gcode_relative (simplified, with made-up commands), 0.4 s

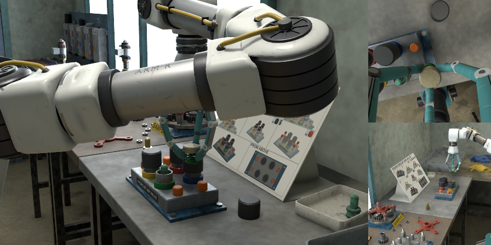R 439 -106 137, 1 0 -100, -75 -66 -1, 23, tips 0 -17 198, 15 9 199, -16 9 198. Camera -18 -870 433, 48 84 -25, 87 -50 0

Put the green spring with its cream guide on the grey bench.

G91 G1 X9.5 Y-41.8 Z-40.7 A0.0 B0.0 C0.0 S7.9
